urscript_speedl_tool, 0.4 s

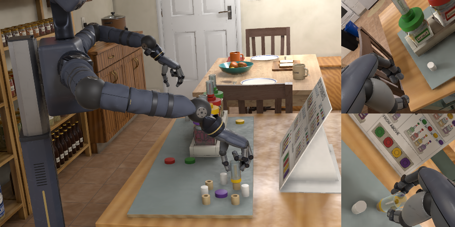R 154 581 1381, 0 100 0, 99 0 12, 26, tips 15 24 125, 24 65 126, 6 66 126, -10 40 66, -22 39 60. L -29 496 2221, -1 100 0, -98 -1 20, 31, tips 16 -24 124, 23 -70 125, 6 -70 125, -10 -40 65, -21 -39 59. Base. Camera 669, -2 28 96, 100 8 0

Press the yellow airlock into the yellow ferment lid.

speedl(in_tool([0.000, 0.000, 0.000, 0.00, 0.00, 0.00]), a=5) # right
rq_move(232) # right
set_thumb([0.006, 0.057, -0.020]) # right
set_index([-0.005, -0.038, -0.010]) # right
set_middle([0.000, -0.022, -0.010]) # right
set_ring([0.000, 0.000, -0.007]) # right
set_little([0.002, 0.000, -0.007]) # right
speedl(in_tool([0.137, -0.134, 0.172, 0.00, 0.01, -0.37]), a=5) # left
rq_move(159) # left
set_thumb([0.000, 0.000, 0.000]) # left
set_index([0.000, 0.000, 0.000]) # left
set_middle([-0.002, 0.000, 0.000]) # left
set_ring([0.000, 0.000, 0.000]) # left
set_little([0.000, 0.000, 0.000]) # left
set_base([0.000, 0.000, 0.000])
